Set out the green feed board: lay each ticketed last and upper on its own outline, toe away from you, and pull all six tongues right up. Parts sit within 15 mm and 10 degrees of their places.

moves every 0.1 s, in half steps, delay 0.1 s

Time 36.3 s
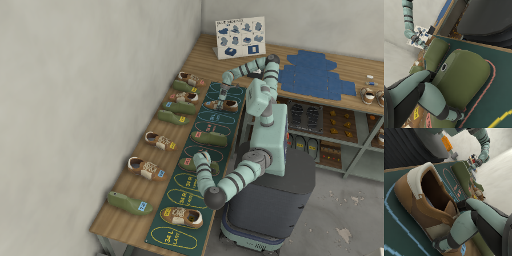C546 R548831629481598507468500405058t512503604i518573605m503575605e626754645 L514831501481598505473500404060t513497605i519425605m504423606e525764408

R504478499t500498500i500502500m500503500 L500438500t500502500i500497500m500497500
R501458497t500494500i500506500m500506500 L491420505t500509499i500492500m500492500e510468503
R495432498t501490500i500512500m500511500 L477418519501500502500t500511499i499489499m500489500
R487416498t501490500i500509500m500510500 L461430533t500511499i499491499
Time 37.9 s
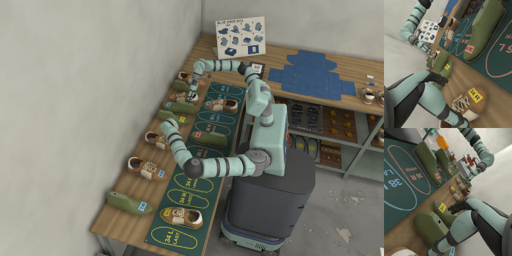C546 R497807623482598505469499405081t513490603i518588605m503589606e583769646 L469807536474596508470500405081t513509603i518413604m504413605e503762446

R444496490 L458498532
R461496492 L473498520501500504500
R482498496503500501500 L488498508
hold
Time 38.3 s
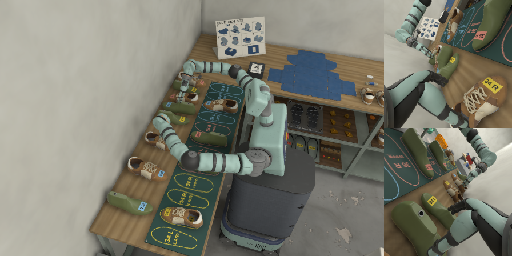C546 R484807622482598505469499405081t513490603i518588605m503589606e569771640 L459807544472596508470500405081t513509603i518413604m504413605e500764457

hold
hold
hold
hold
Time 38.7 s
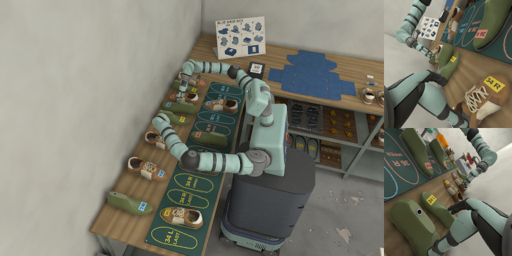C546 R483807622481598506470500405081t513490603i518588605m503589606e568771640 L458807544472596509470500405081t513509603i518413604m504413605e500765457

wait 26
R497520499 L496520499
R492546501 L489544500500502500500
R490566501 L487566500500504500500
R492576501 L492576501
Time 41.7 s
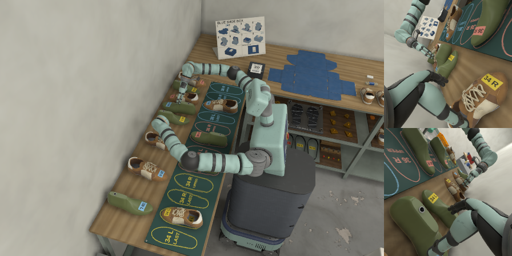C546 R482813622481598506470500405081t513490603i518588605m503589606e567773639 L457812545472596509469499405081t513509603i518413604m504413605e500768458

R497572499 L497570499
R504560499 L501558497
R506544498 L503542497
R503528497 L503530497
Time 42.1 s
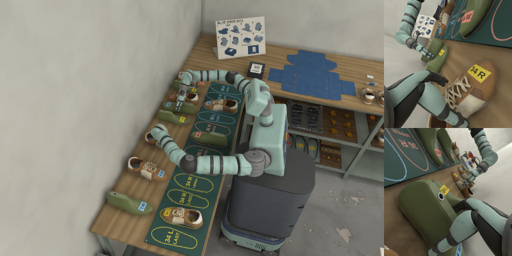C546 R480827622481598506470500405081t513490603i518588605m503589606e566781639 L455827545472596509468499405081t513509603i518413604m504413605e499776460

R501512497 L504514499
L502502499
hold
hold
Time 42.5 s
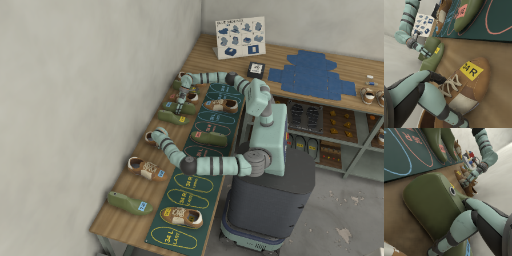C546 R481833622481598506470500405081t513490603i518588605m503589606e566783639 L455833545472596509468499405081t513509603i518413604m504413605e499779460

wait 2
R503496497 L503496497
L503494497
hold
L504496499
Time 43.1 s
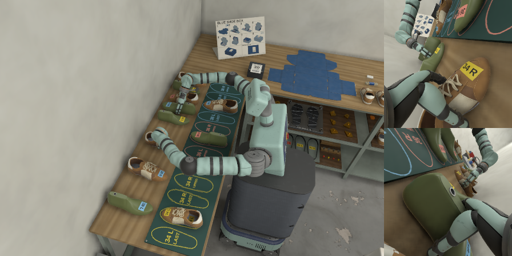C546 R481833622481598506470500405081t513490603i518588605m503589606e566783639 L455833545472596509468499405081t513509603i518413604m504413605e499779460

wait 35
R503498497t500506501i500497501m500498500 Lt500493501i500505501m499504501
Rt500512501i500492501m500492500 L503498497t500488501i500511501m499510501
R501498497t500515501i500488501m500489500 Lt500485501i500514501m500513501
Rt500512500i500490500m500489500 Lt500487500i500499500m500511500
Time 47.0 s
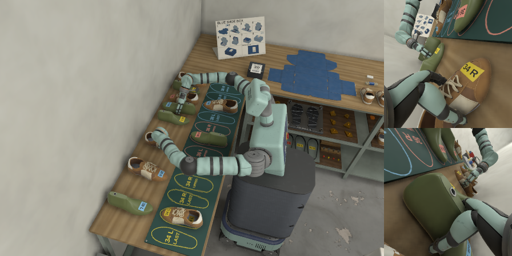C546 R481833622481598506470500405072t513499605i518582606m503584606e566783639 L455833545472596509468499405070t513501604i518419605m503419606e499779460

Rt500499500i500491499m500489500 Lt500496500i500501500m500498499
Rt500507501i500498501m500499500 Lt500493501i500505501m500499500
Rt501526499i500489501m500495500 Lt499492501i500508501m500502500
R504494499t502543493i499481500m500492499 L502496499
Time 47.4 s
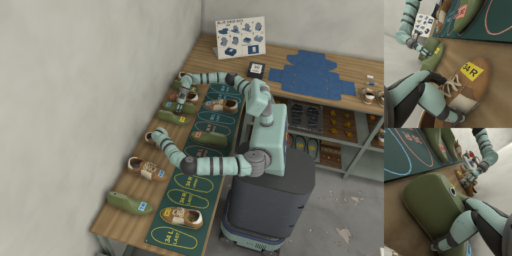C546 R481834622481598506470500405064t513499604i518576606m503577606e566784639 L455833545472596509468499405068t513499604i518419605m503419605e499779460

R503488497t503543490i499475498m500487498 L502486499t500491501i500507501m500504500
R503478497i499474498m501486498 L504470499
R503456497m501485498 L505438496502502499500
R506436498i499473498 L511408490502506499500t501492500
